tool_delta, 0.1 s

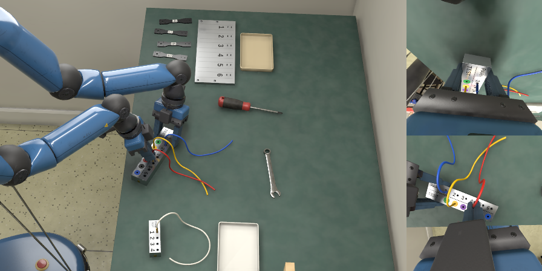R -124 1544 1167, 35 94 3, 9 0 -100, 4. L -82 1592 1264, -16 93 -33, 90 0 -44, 50. Camera 1610, 1 78 63, 100 -2 0

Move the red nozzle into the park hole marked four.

R499499505500502500496 L502499508500500500490
